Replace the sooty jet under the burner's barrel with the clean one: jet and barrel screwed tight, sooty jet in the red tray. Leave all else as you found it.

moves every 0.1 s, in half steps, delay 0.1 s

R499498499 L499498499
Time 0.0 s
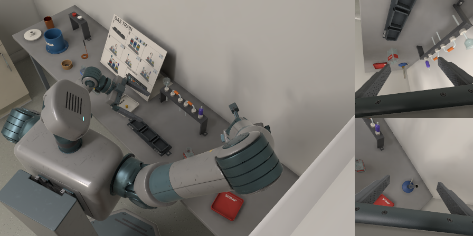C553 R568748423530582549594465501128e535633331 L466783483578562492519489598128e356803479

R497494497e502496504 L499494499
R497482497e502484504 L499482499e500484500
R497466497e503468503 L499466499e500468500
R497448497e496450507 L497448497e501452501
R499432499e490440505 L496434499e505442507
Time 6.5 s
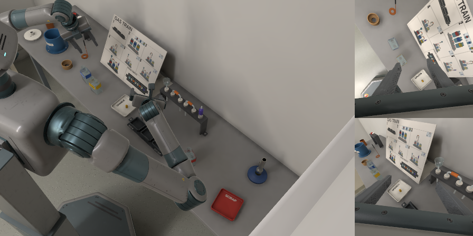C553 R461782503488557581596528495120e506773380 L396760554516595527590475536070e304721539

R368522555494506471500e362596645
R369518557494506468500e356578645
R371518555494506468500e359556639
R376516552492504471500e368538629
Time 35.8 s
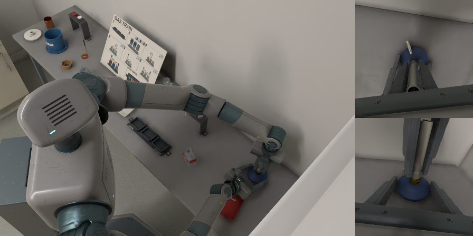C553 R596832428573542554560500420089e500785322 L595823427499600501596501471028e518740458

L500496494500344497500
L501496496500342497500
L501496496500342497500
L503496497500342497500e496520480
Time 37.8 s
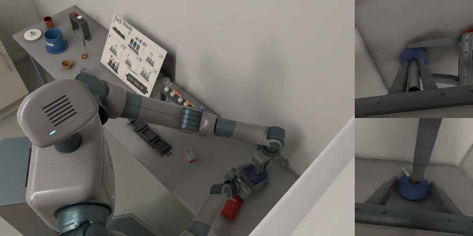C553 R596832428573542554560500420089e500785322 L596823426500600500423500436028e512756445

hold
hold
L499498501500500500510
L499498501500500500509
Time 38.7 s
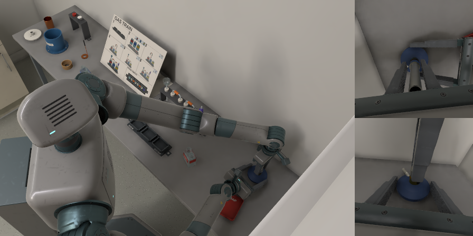C553 R596832428573542554560500420089e500785322 L596823427500600500423500436037e512755445

L497496500500626500500
L499496501500644500500
L497498500500650500500e511478515
L496498499500652500500
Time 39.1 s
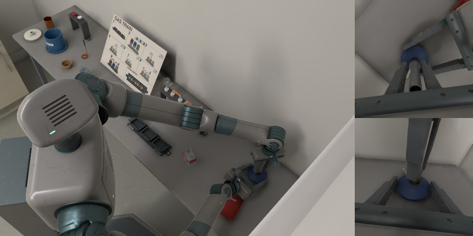C553 R596832428573542554560500420089e500785322 L596823427500600500400500508037e513752449

L497498497500652500500
L499498499500652500500
L499498499500652500500
L499496501500652500500
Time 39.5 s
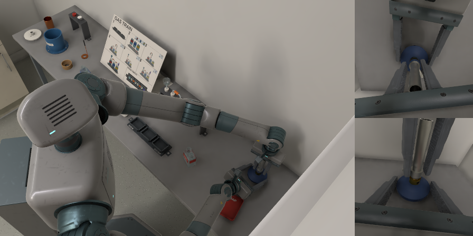C553 R596832428573542554560500420089e500785322 L596823427500600501440499580037e515749453

L497496500499652501500e509480508
L496496499499652501500
L496498499499652501500
L496498499500652500500
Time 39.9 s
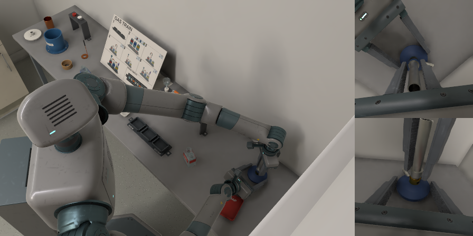C553 R596832428573542554560500420089e500785322 L596823427500600501521499598037e516746455

L499498499500652500500
L499496499500652500500
L499496499499652501500
L499498499499654501500
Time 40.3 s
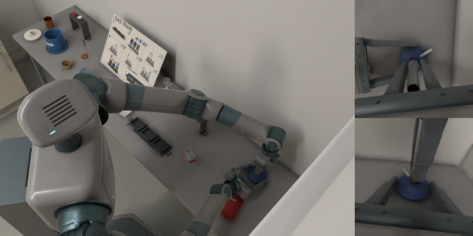C553 R596832428573542554560500420089e500785322 L596823427500600501587500549037e517742457

L497496500499654501500e508484497
L497498500500652500500
L496498499500652500500
L497498497500652500500
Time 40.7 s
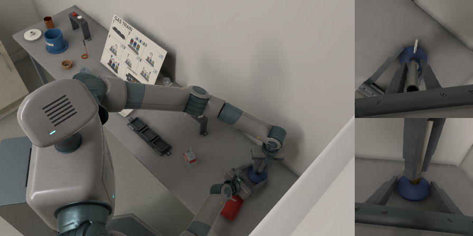C553 R596832428573542554560500420089e500785322 L596823427500600500597500477037e518740459

L499498499500654500500
L499496499500650500500
L497496500500630500500
L499496499500602500463
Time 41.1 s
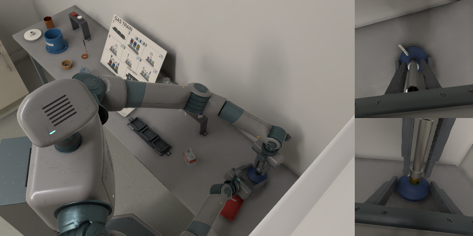C553 R596832428573542554560500420089e500785322 L596823427500600500539500408037e519737460

L497498497501564501500
hold
hold
L496496499500504500500
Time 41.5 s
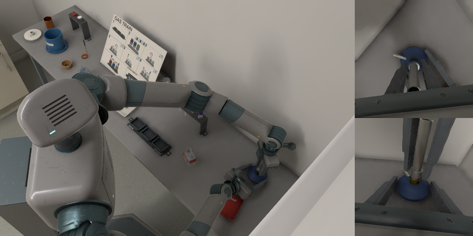C553 R596832428573542554560500420089e500785322 L596823427500600501513501401028e519736459

hold
L497496497499496499500
L497496497500458500500
L497496497500412500500
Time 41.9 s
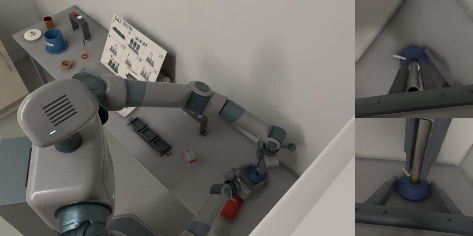C553 R596832428573542554560500420089e500785322 L596823427500600501514501401028e519736460

L497496497499376499500e498518487
L497496497499358499500
L497496497499352499500
L498496496500350497500
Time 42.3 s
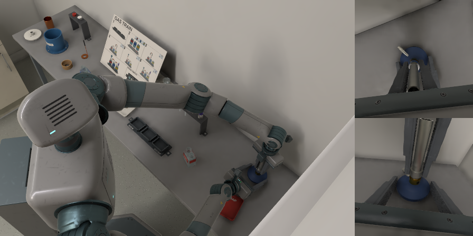C553 R596832428573542554560500420089e500785322 L595823427500600500571501430028e518738459

L498496496501348499500
L500496494501346499500
L501496496500342497500e496522480
L501496496500342497500
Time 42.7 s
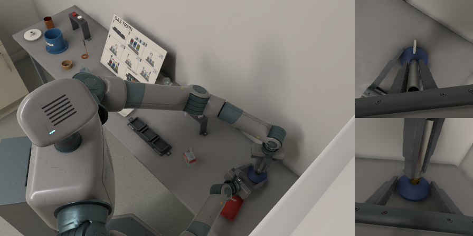C553 R596832427573542554560500420089e500785322 L595823427499600501598501518028e517741458

L501496496500340497500
L503496497500340497500
L503496497500340497500
L503496497501342499500
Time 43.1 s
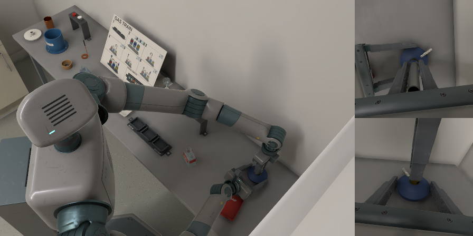C553 R596832427573542554560500420089e500785322 L595823427499600500557501582028e516744456

L504496498503342497500e495520476
L504498498503342497500
L503498500503340497500
L503498500503340497500
